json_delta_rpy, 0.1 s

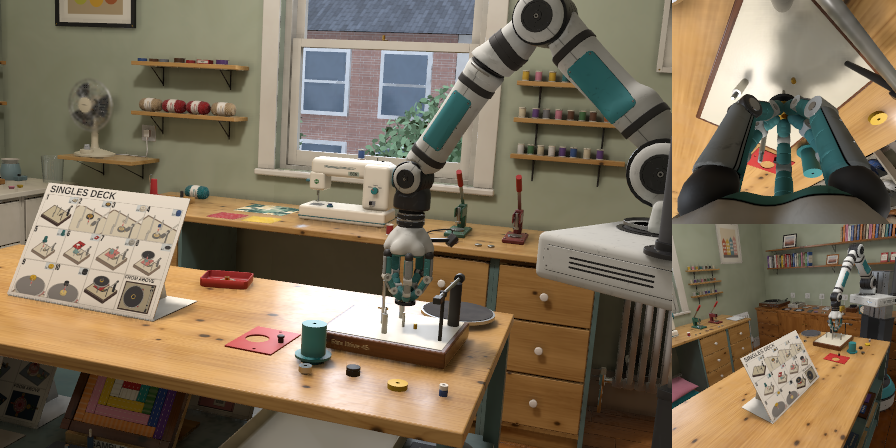R 529 147 115, 0 0 -100, -18 98 0, 10, tips 0 -13 146, 12 -4 146, 8 10 146, -8 10 146, -13 -4 146. Base. Camera -571 1287 538, 75 -64 -17, -64 -77 5

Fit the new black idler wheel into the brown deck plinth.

{"arm": {"position": {"x": 0.1, "y": 0.1, "z": -1.5}, "grip": 0.00}}
